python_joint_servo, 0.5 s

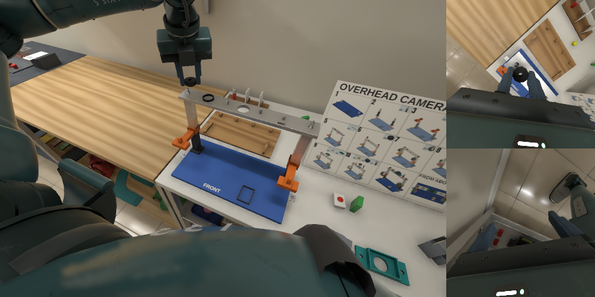R joints 18 38 -109 55 -158 15 -137, 137 -355 429, 0 -1 -100, -66 75 -1, 110. L joints 116 59 -103 106 -90 94 83, 473 311 1087, 21 16 -96, 60 -80 0, 31. Torso joints 402. Base. Head 26 49. Camera 100 34 1328, 60 29 -75, 44 -90 0
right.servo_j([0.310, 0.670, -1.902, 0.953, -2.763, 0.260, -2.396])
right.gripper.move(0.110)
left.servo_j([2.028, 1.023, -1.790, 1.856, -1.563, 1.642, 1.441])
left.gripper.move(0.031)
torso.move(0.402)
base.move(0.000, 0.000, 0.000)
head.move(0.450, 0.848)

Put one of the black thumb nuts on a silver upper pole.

right.servo_j([0.310, 0.672, -1.901, 0.956, -2.764, 0.261, -2.395])
left.servo_j([2.034, 1.052, -1.842, 1.861, -1.601, 1.600, 1.415])
left.gripper.move(0.000)
